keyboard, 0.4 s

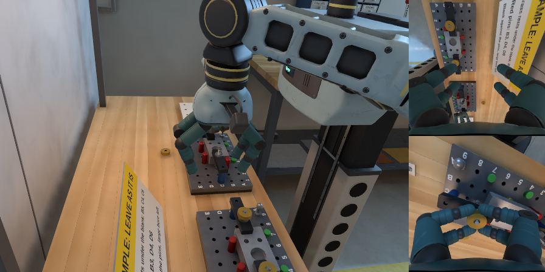R 55 447 801, 0 100 0, 54 0 -84, 3, tips 19 -10 108, 19 9 108, -19 9 107, -19 -9 108. L 41 265 381, 0 100 0, -99 0 -17, 64, tips 19 40 124, 19 -39 124, -19 -40 124, -19 40 124. Base. Camera 516, 4 50 87, 100 -9 0

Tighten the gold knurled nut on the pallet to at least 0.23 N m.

R> e8 z5 thumb 0 -6 2 index 0 8 3 middle 0 7 3 ring 0 -6 3
